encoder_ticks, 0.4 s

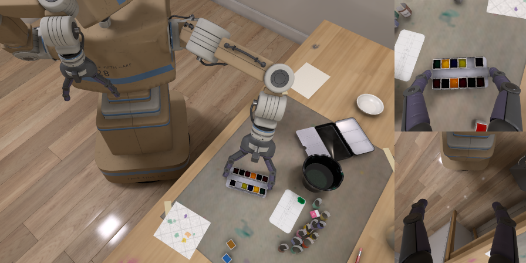R joints 164 -2 -97 87 -84 61 89, 312 -44 121, 0 0 -100, 0 100 0, 126, tips 0 -74 146, 0 74 147. L joints 142 -1 120 75 75 15 -93, 581 398 18, 46 -19 -87, -39 -92 0, 114, tips 0 66 147, 0 -65 148. Torso joints 166. Camera 884 219 802, -52 5 -85, 10 100 0
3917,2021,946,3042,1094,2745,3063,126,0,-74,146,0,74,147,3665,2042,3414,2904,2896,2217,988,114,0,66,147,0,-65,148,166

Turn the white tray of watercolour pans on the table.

3917,2021,946,3042,1094,2745,3062,126,0,-74,146,0,74,147,3676,2107,3472,2856,2908,2283,887,99,0,54,149,0,-47,150,166
